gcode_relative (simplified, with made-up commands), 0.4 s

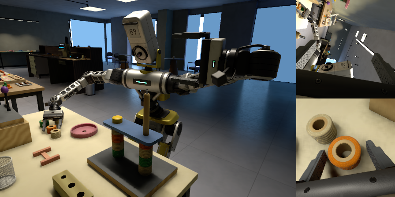R 376 -491 23, 58 50 -64, 66 -75 0, 78. L 480 343 499, -1 -100 2, 14 2 99, 110. Base. Camera 972 534 533, -83 -47 -28, -50 87 2

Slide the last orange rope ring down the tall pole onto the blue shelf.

T1 G91 G1 X-0.4 Y0.4 Z0.0 A0.0 B0.0 C0.0 S44.4
